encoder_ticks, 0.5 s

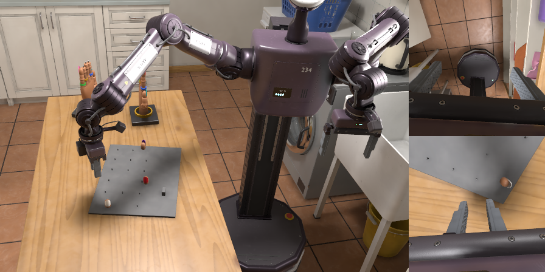R joints -34 134 -16 69 -43 52 -16, 441 -642 994, 0 0 -100, 89 46 0, 29. L joints 143 0 -134 68 -77 64 143, 539 61 1184, 0 0 -100, 0 -100 0, 110. Torso joints 704. Base. Camera 1379 -353 1829, -81 3 -59, 0 100 6
1665,3573,1865,2837,1560,2635,1862,29,3676,2043,521,2822,1168,2776,3680,110,704,0,0,2048

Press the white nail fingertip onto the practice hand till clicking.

1515,3580,2004,2788,1575,2611,2000,29,3677,2044,523,2825,1167,2775,3682,110,704,0,0,2048
